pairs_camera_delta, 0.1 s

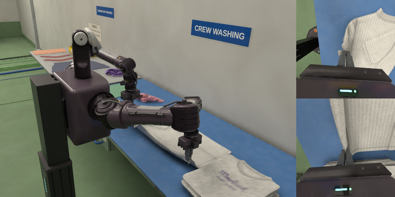R 195 288 1227, -3 92 38, 83 -19 52, 3. L -109 65 1556, -3 92 39, 83 -19 52, 3. Base. Camera 1629, 2 -92 -39

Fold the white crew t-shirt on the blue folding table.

R: position x=+9 y=-6 z=+3 rotation rx=+0.0 ry=+0.0 rz=-0.1 grip=-3 | L: position x=+22 y=-13 z=+10 rotation rx=+0.1 ry=+0.1 rz=-0.1 grip=-3 | base forward=+0 left=+0 turn_left=+0.0
